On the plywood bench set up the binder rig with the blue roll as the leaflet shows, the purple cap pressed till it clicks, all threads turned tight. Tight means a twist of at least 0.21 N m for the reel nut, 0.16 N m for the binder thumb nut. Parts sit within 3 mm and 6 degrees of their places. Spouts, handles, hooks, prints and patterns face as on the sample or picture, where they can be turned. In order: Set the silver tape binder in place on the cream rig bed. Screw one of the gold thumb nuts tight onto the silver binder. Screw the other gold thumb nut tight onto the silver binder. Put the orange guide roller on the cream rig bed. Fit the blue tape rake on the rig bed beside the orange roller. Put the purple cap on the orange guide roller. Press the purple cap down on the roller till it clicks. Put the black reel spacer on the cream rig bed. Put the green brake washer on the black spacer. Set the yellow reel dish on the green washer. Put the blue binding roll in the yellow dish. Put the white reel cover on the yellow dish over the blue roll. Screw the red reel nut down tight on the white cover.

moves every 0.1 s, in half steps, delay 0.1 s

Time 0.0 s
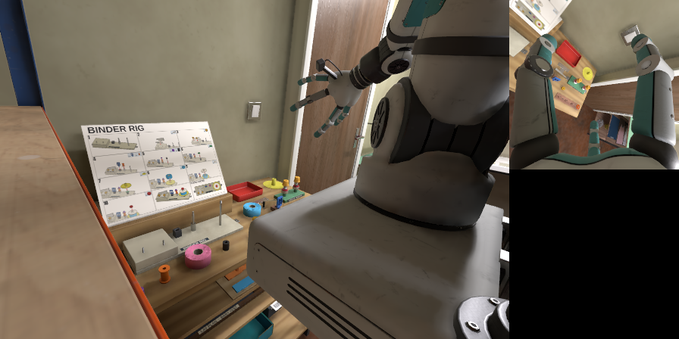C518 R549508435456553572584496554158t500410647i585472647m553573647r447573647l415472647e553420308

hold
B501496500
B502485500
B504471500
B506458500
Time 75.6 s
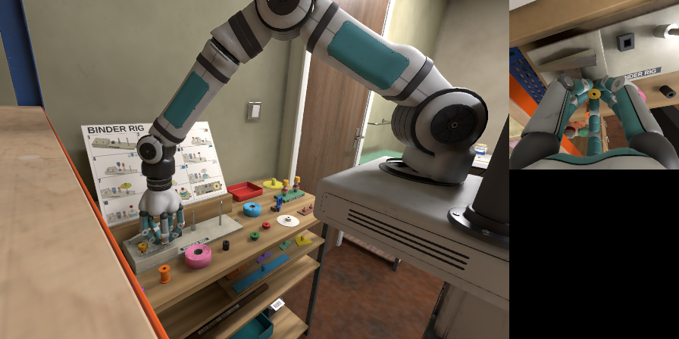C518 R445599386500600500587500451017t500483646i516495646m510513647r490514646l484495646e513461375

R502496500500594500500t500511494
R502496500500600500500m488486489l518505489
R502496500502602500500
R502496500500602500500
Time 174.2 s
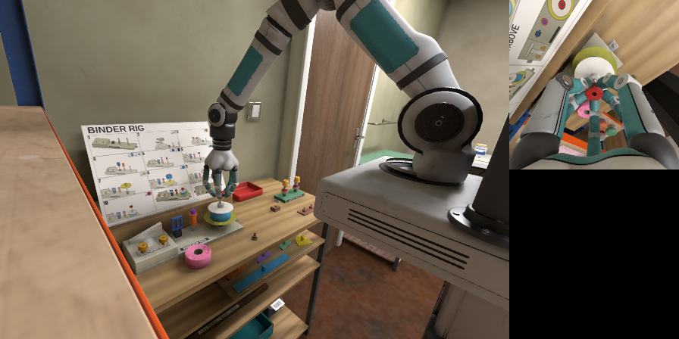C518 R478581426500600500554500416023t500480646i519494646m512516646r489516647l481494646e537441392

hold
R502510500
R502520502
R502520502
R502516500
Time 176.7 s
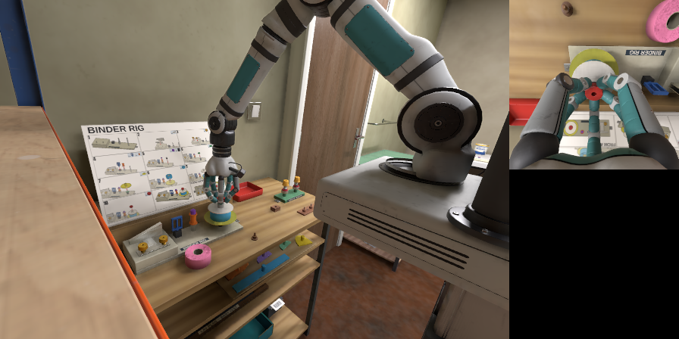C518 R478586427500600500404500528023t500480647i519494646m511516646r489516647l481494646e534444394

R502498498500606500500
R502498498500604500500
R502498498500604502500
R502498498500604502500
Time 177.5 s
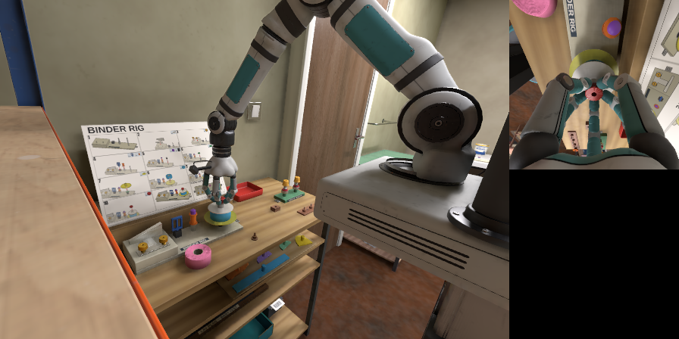C518 R478586427500600500530500595023t500480647i519494646m511516646r489516647l481494646e534444394

R502498498500604500500
R502498498500604500500
R502498498500606502500t500510495i487503494m492489493r507486492l513505493
R502498498500606502500t500503498i496501498m497496498r502495498l505502498
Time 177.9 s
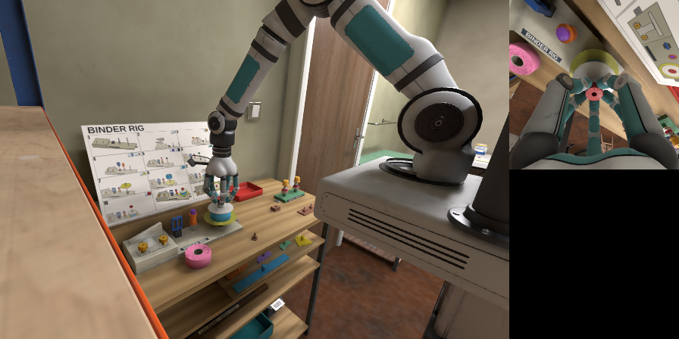C518 R478586427500600500589500545023t500480647i519494646m511516646r489516647l481494646e534444394

R502498498500602500500t500499500i500500499m500501500r499500500l499500500
R502498500500584500500i500500499r499500500
R502498500500558500500t500499500i500500499m500501500r499500500l499500500
R502498500500510500500i501500500r499500500
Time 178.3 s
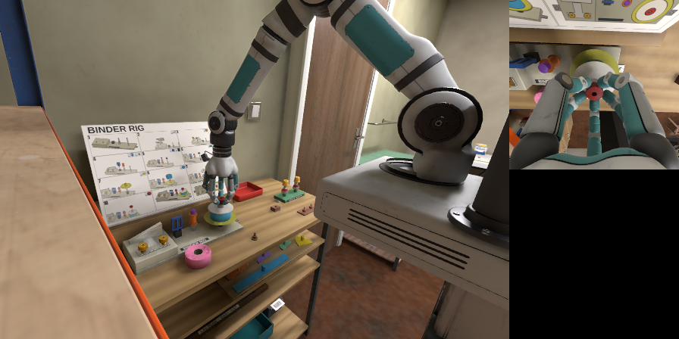C518 R478586427500600500598500478027t500479647i521493646m513517647r488518647l480494647e534444394

R502498500500464500500t500497500i502499500m501502500r498502500l497499500
R502498498500428500500t500496500i504499500m502503499r497503499l496499499
R502498500500406500500t500497500i502499500
R502498500500400500500r499502500
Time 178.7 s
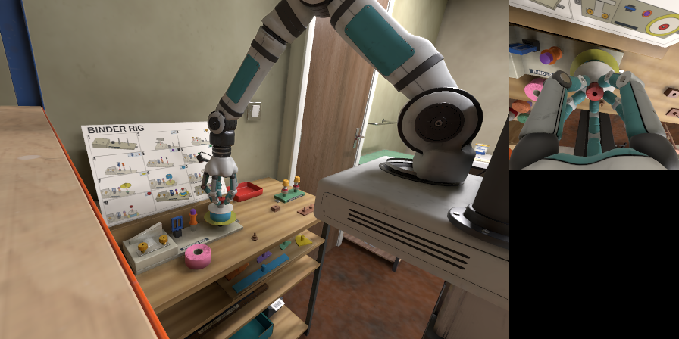C518 R478586427500600500599500512032t500475647i524493646m514520647r486519647l477493646e534444394

R504498501500398502500i499500500r499501500
R504498501500398502500
R504498501500398500500i500500501l500500501
R502498500500398500500
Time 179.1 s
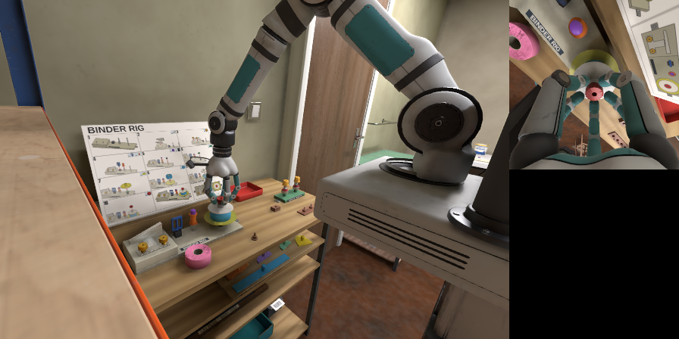C518 R478586427500600500563500578035t500475647i524492646m515521646r485521647l476493646e534444394

R502498498500398500500
R502498500500398500500
R502498500500398500500
R504498501500400500500
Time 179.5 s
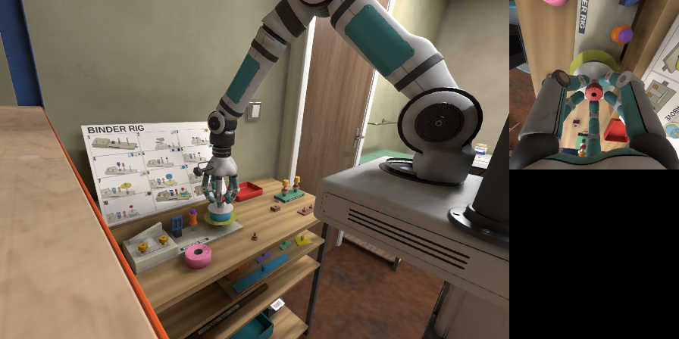C518 R478586427500600500490500599035t500475647i524492647m515521646r485521647l475493647e534444394

R504498501500398500500
R502498500500398500500
R502498498500398500500
R502498498500398500500
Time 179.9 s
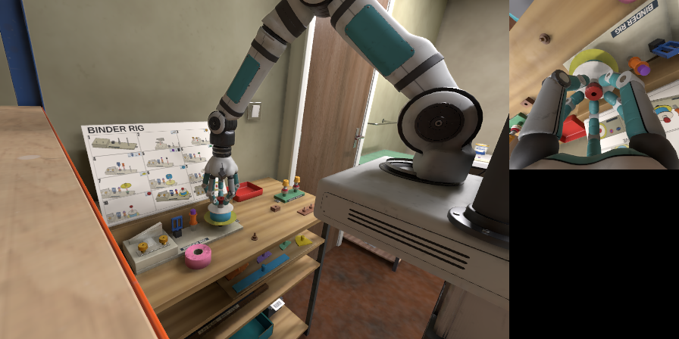C518 R478586427500600500423500564035t500475647i524492647m515521646r485521647l476493647e534444394

R502498500500398500500
R502498500500398500500
R504498501500398500500
R504498501500400500500
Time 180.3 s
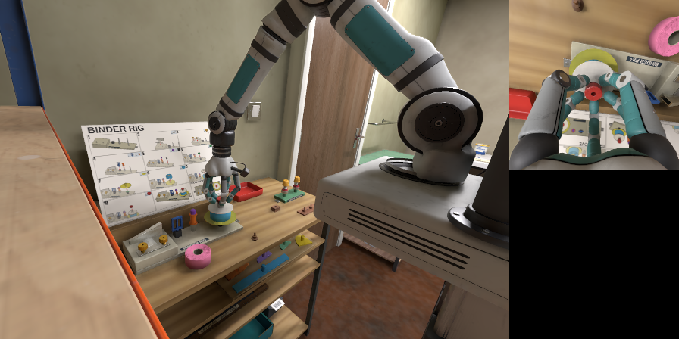C518 R478586427500600500400500491035t500475647i524492647m515521646r485521647l476493647e534444394

R502498500500400500500
R502498500500398500500
R502498498500398500500
R504498499500398500500
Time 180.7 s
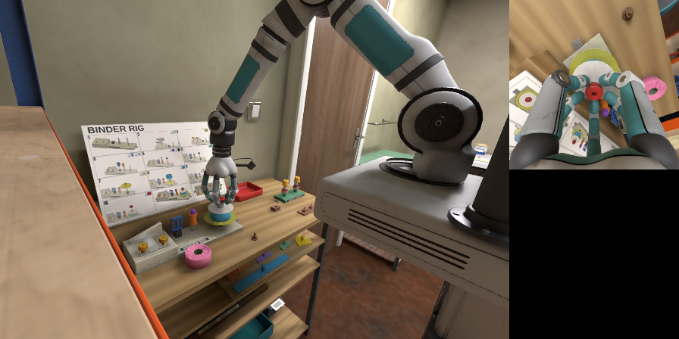C518 R478586427500600500435500424035t500475647i524492647m515521646r485521647l476493647e534444394

R504498501500398500500
R502498500500398500500
R502498500500398500500
R502498500500398500500
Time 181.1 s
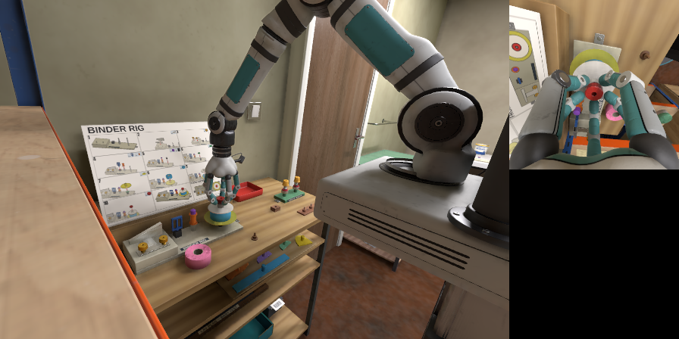C518 R478586427500600500507500400035t500475647i524492647m515521646r485521647l476493647e534444394

R504498501500402500500t500503500i497501500m500499501r501498500l503500500
R504498499500418500500t500506500i494502500m498497501r503496500l506501500
R502498498500438502500r503496500
R502498500500466502500t500506500i494502500m496495500r503496500l506502500
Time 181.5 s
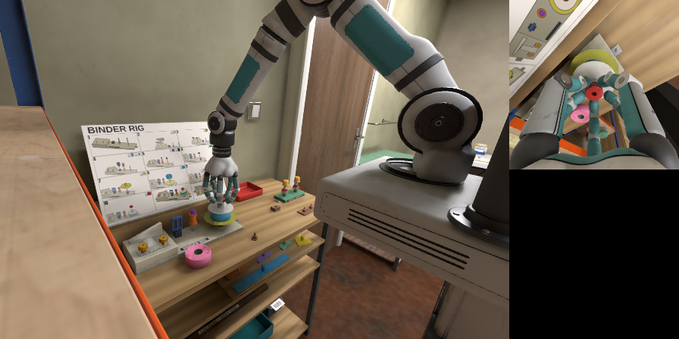C518 R478586427500600500567500426030t500478647i521493647m514519647r486519647l479493647e534444394

R502498500500490500500t500500499i498500499m496495499r503495500l506502499
Rm496495499r501499499l501501499
Rt500507497i490502495m496494496r505494496l508503496
R502498500500504500500t500513494i483504491m492489492r508489492l514505492
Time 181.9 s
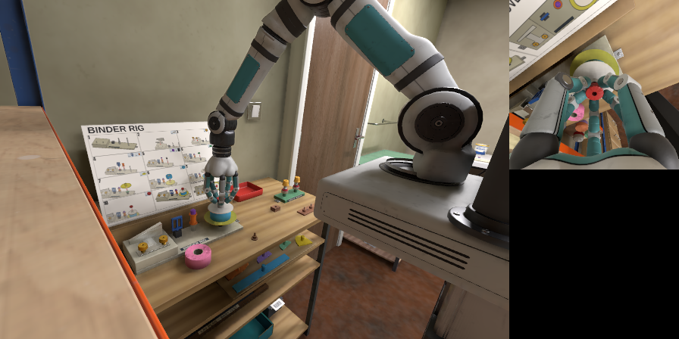C518 R478586427500600500574500433026t500478647i521494648m512517648r488517647l481493648e534444394

R502498500500524500500t500517493i478506488m489485489r511485490l520507489
R504498501500548500500r511484489
R504498499500574500500t500514493l519505489
R504498499500592500500m488485489
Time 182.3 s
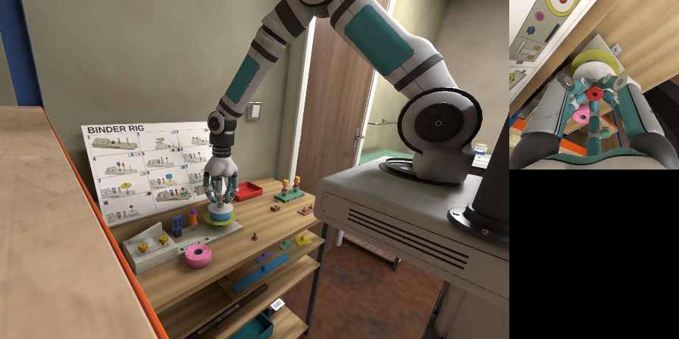C518 R478586427500600500554500416024t500481647i520495647m512516647r488516646l482494647e534445394

R504498499500600500500
R504498499500602500500
R502498498500602500500
R502498498500602500500
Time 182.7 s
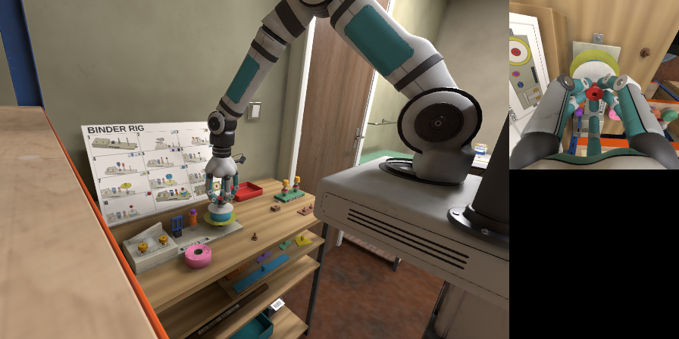C518 R478586427500600500482500402023t500481647i519495647m511516646r488516646l482494647e534444394

R502498498500602500500
R502498498500602500500
R502498498500602502500i479504489m490485490r511485490l519507489
R502498498500602502500
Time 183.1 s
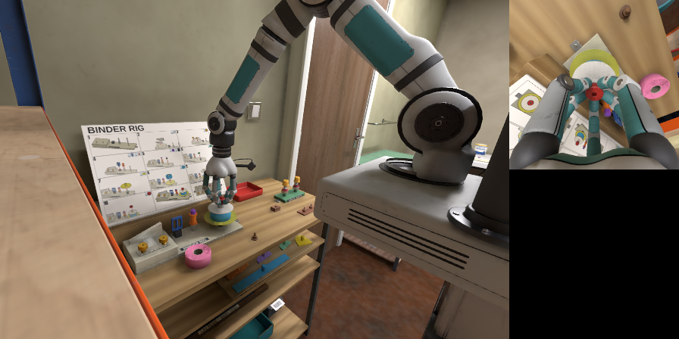C518 R478586427501600500418501443023t500481647i519495647m511516646r488516646l482494647e534445394

R502498498500602500500
R502498498498602500500
R502498498500602502500
R502498498500602502500
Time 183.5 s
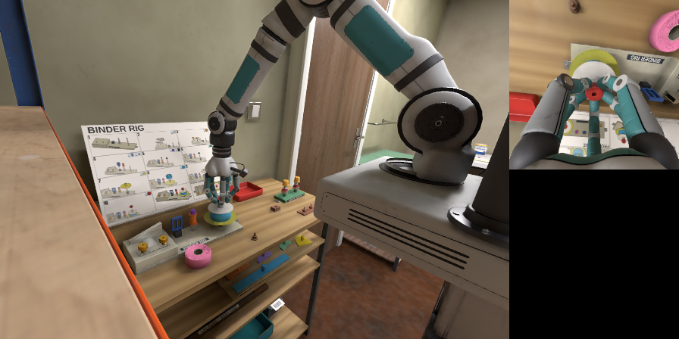C518 R478587427500600500401500517023t500481647i519495647m512516646r488516646l482494647e534445394

R502498498500602500500
R502498498500602500500
R502498498500602502500
R502498500500602502500
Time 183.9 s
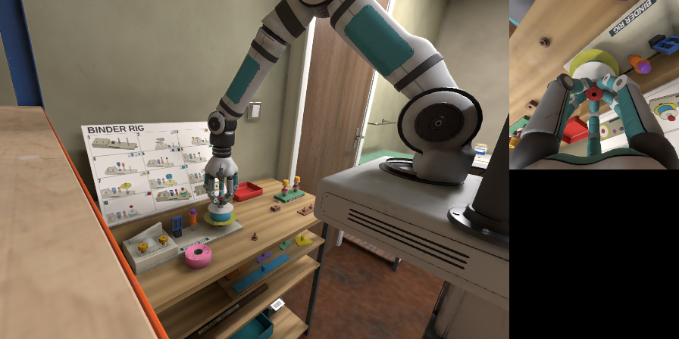C518 R478587427500600500442500581024t500481647i519495647m512516646r488516646l482494647e534445394

R502498500500602500500
R502498500500602500500m489485490r510484490l519505489
R502498500500602500500
R502498500500602500500
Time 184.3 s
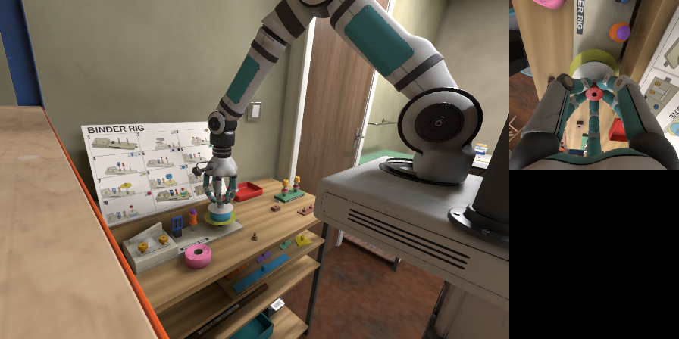C518 R478587427500600500515500599024t500481647i519495647m512516646r488516646l482494647e534445394

R502498498502602500500
R502498498502602500500
R502498500500602502500
R502498500500602502500t500511495i484503492m492488493r508488493l515504492
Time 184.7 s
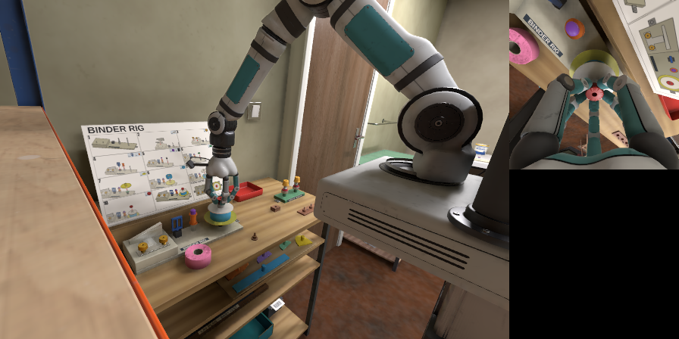C518 R478587427500600500580500560024t500481647i519495647m512516647r488516646l482494647e534445394

R502498500500602500500t500504499i494501498m497496498r503496498l505501498
R502498500500598500500t500499500i501500500m500501500r500501500l499500500
R502498500500582500500
R502498498500558500500t500499499m500500499r499500499
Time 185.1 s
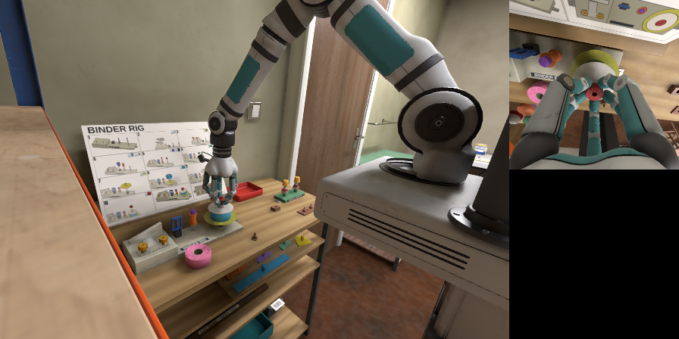C518 R478586427500600500599500489027t500480648i521495648m513518647r487518647l480494648e534445394

R504498499500510500500i500500499m500500499r499500499l500499499
R504498501500464500500t500497499i502499499m501502499r498502499l497499499
R502498500500428500500t500495499i505498499m503504499r497504500l494498499
R502498500500406500500i504497499m503503500r498503500
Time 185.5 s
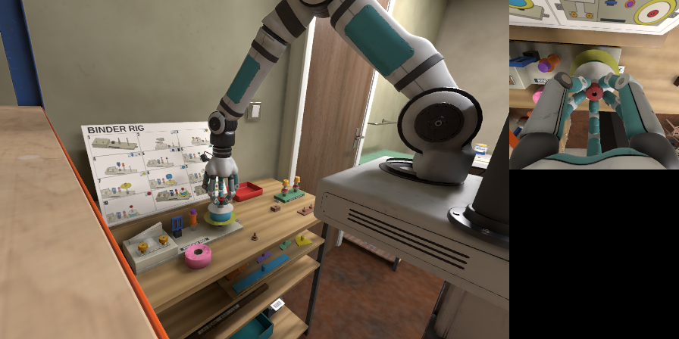C518 R478587427500600500600500493030t500477647i522495647m513519646r486519646l479493647e534444394

R504498501500400500500t500498500i502498500m501502501l497499500
R504498501500398500500i500499500m500500501
R502498498500398500500i499500500r501500500l501500500
R502498498500398500500i499500500
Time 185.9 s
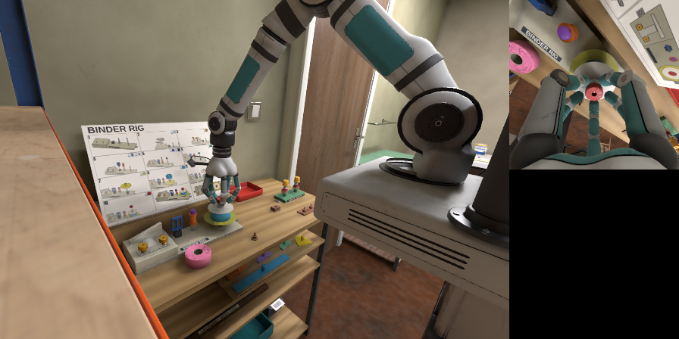C518 R478587427500600500577500564036t500474646i525492647m515521647r484521646l475492646e534445394

R502498500500398500500
R504498501500398500500
R504498501500398500500
R502498500500398502500
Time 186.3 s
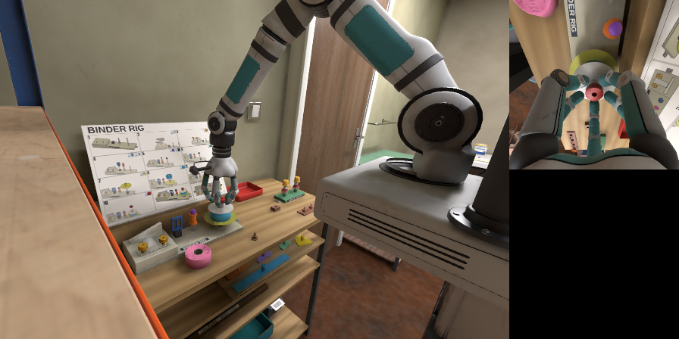C518 R478587427500600500510500600035t500474646i524492647m515521647r485521646l476492646e534445394

R502498500500398500500
R502498500500400500500
R502498500498400500500
R504498501500398500500
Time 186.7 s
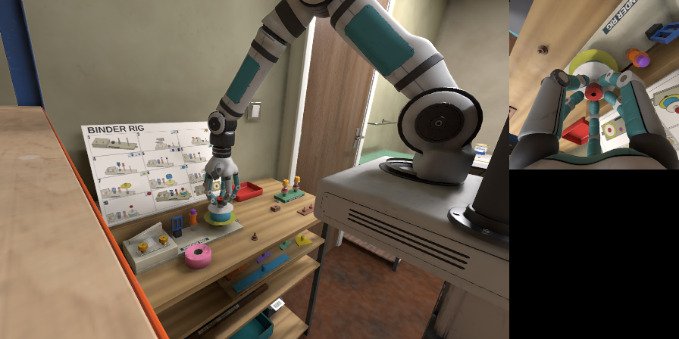C518 R478587427500600500438500578035t500474646i524492647m515521647r485521646l476492646e534445394

R504498499500398500500
R502498498500398500500
R502498500500398500500
R502498500500398500500
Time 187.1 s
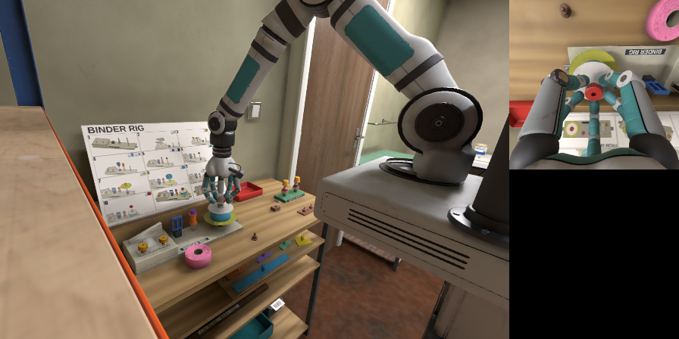C518 R478587427500600500401500512035t500474646i524492647m515521647r485521646l476492646e534445394

R502498500500398500500
R502498500500398500500
R502498500500398500500
R504498499500398500500
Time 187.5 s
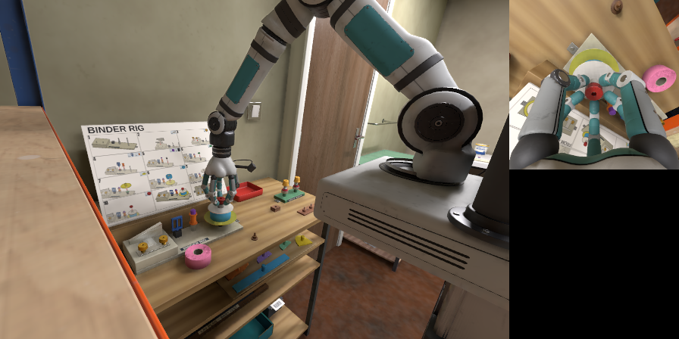C518 R478587427500600500421500439035t500474646i524492647m515521647r485521646l476492646e534445394

R504498499500398500500
R502498500500398500500
R502498500500398500500
R502498500500398502500
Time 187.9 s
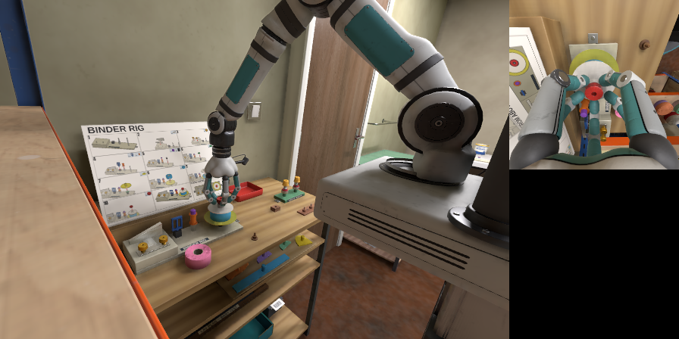C518 R478587427501600500487500401035t500474646i524492647m515521647r485521646l476492646e534445394

R504498501500400502500
R504498501500402500500t500501500i498500500m499498499r500499500l501501500
R502498500500418500500t500504500i495501500m497495499r502496500l504502500
R502498498500438500500t500504500m497496500
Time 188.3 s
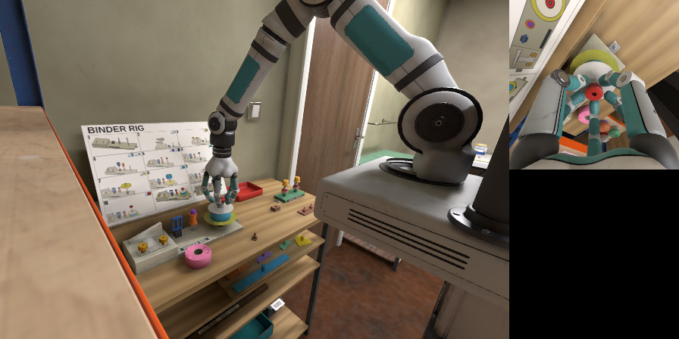C518 R478587427500600500558500418034t500475646i524492647m515520647r485521646l476492646e534445394

R504498499500466500500t500504500i495502500m497496500l504501500
Rt500504500i499500500m497496500r503496500l504501500
R502498500t500499500m500499500l504501500
Rt500499500i500500499r501499500l499500500
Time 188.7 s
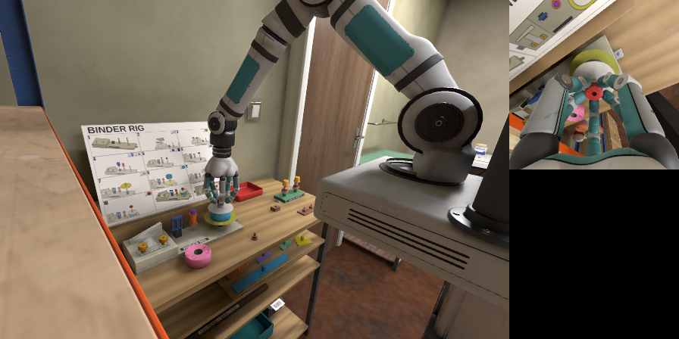C518 R478586427500600500574500433026t500478647i521493647m512517647r488517647l480493647e534445394

R502498500500504500500t500506498i491503496m495493496r504495497l507502497
R502498500500524500500t500510495i485505493m492489493r507490493l512504493
R502498500500548500500t500510495i485505493m491488493l513504493
R502498500500574500500m491488493r507489493
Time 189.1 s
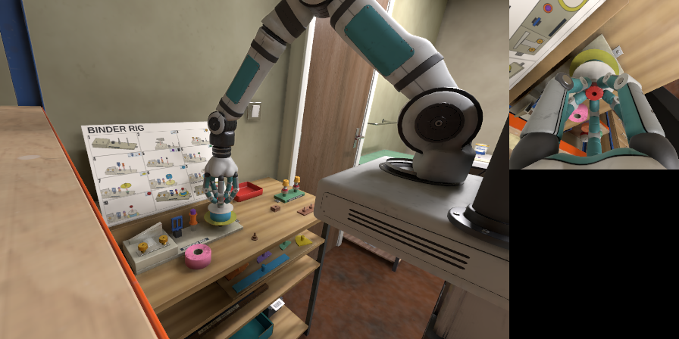C518 R478587427501600500564500424024t500479646i520494647m512516647r489516646l481494646e534445394

R502498500500592502500i486504492
R502498500500600502500t500510495i484505491m490487491r508488492l514505492
R502498500500602500500t500512494i482505490m489485490r509486491l516505491
R502498500500602500500i481505490
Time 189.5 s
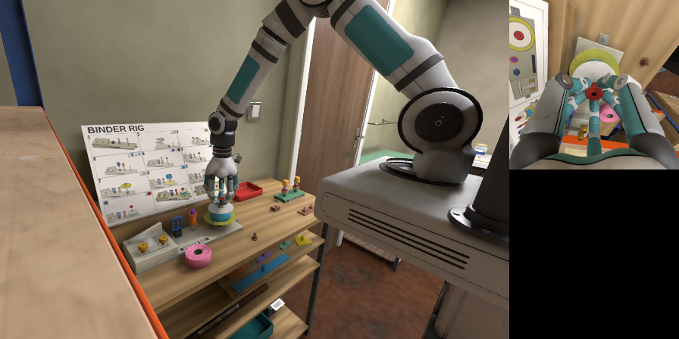C518 R478587427500600500500500400023t500480646i520494646m511516646r489516646l481494646e534445394

R502496500500602500500l517506490
R504496501500602500500m489485490
R504498501500602500500t500513494
R502498498500602500500
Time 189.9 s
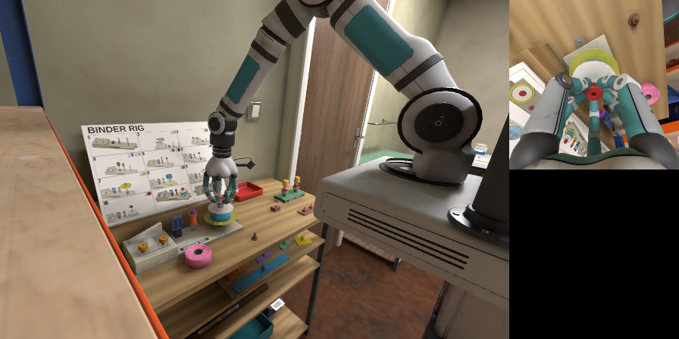C518 R478587427500600500430500428023t500480646i519494646m511516646r489516646l481494646e534445394

R502496498500602500500
R504498499500602500500
R504498499500602500500
R504498499500602500500
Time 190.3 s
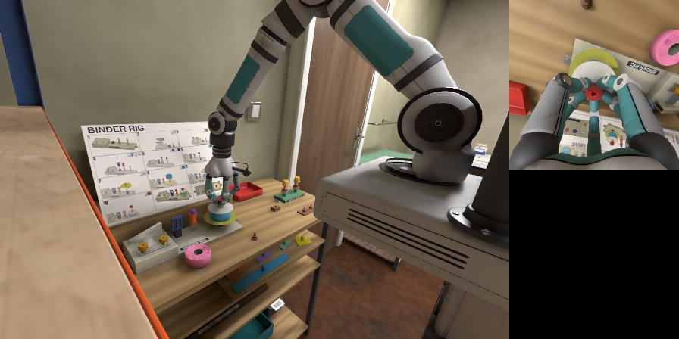C518 R478587427500600500400500498023t500480646i519494646m511516646r489516646l481494646e534445394

R502498498500602500500
R502498498500602500500
R504498499500602500500
R502498498500602500500
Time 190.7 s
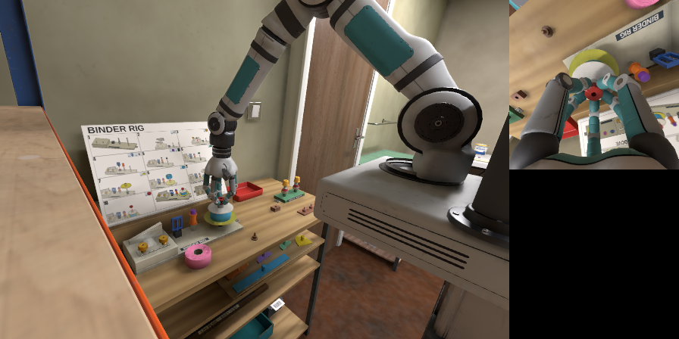C518 R478587427500600500427500569023t500480646i519494646m511516646r489516646l481494646e534445394

R502498498500602502500
R502498498500602502500r509485490l517507490
R502498498500602500500
R502498498500602500500
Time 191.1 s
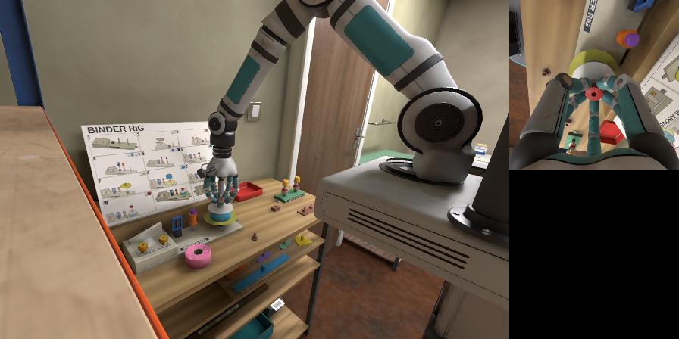C518 R478587427500600500496500600023t500480646i519495646m511516646r489516646l481494646e534445394

R502498498500602500500
R502498498500602500500
R502498498500602500500
R502498498500602502500
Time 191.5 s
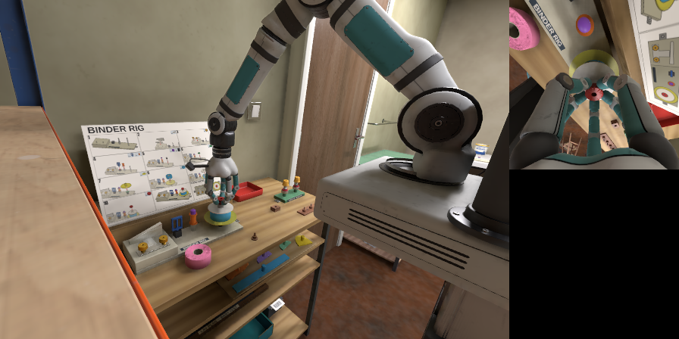C518 R478587427500600500567500574023t500480646i519495646m511516647r489516646l481495646e534445394

R502498498500602502500
R502498498500602500500
R502498498500598500500
R502498498500582500500
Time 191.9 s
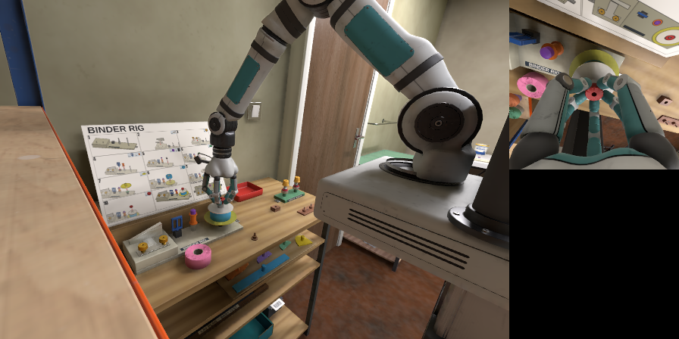C518 R478587427500600500600500506023t500480646i519495646m511516647r489516646l481494646e534445394

R502498498500562500500
R502498498500534500500
hold
hold
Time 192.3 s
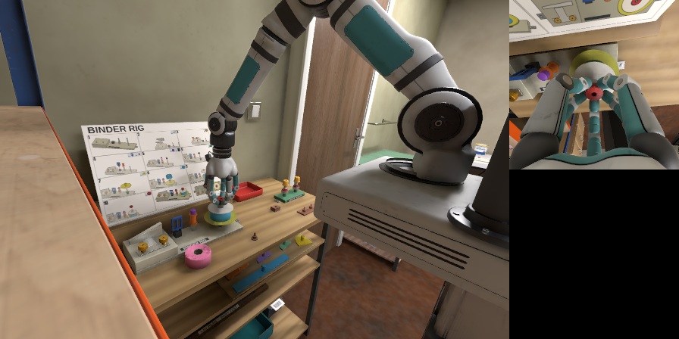C518 R478587427500600500595500468023t500480646i519494647m511516647r489516646l481494646e534445394

R502498500500496500500t500509495i486503493m492488493r507489494l512506493
R502498500500494500500t500503498i495501498m497496498r502496498l504502498
R502498498500490500500t500499500i501500500m501500500r500501500l499500500
R502498500500484500500
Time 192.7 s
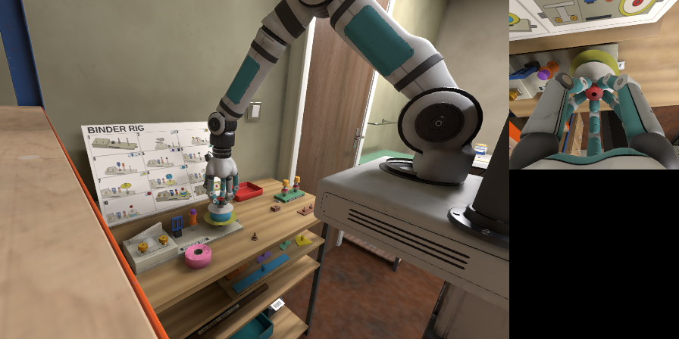C518 R478587427500600500596500471025t500479646i520494647m511517647r488517646l480494646e534445394

R502498500500468500500t500499500m500500499r500501500l499500500
R502498500500448502500i500499500m500500499r499500500
R502498500500424502500t500497500i502499500m502502500r498502500l497499500
R502498500500406500500t500497500i503498500m502502500r498503500
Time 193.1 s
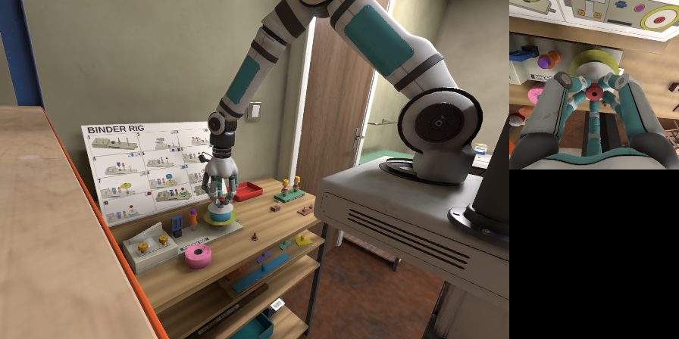C518 R478587427500600500600500502028t500478647i522494647m512518647r487518647l479494647e534445394

R502498500500398500500m502502500r499502500
R504498501500398500500
R504498501500398500500m501501500
R504498501500396500500
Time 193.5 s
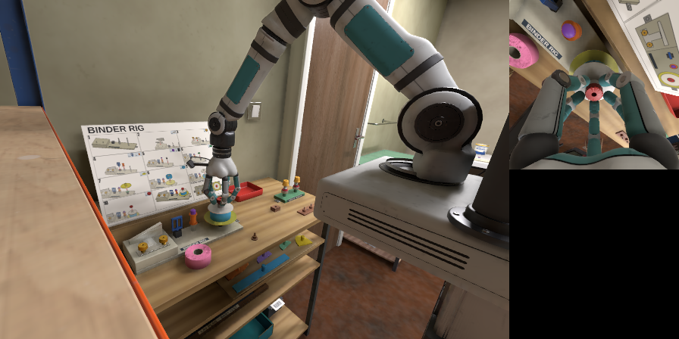C518 R478587427500600500571500570033t500475647i524493647m514520647r486520646l477493647e534445394

R502498498500396500500r499500500
R502498498500398500500
R502498500500398500500
R504498501500398500500
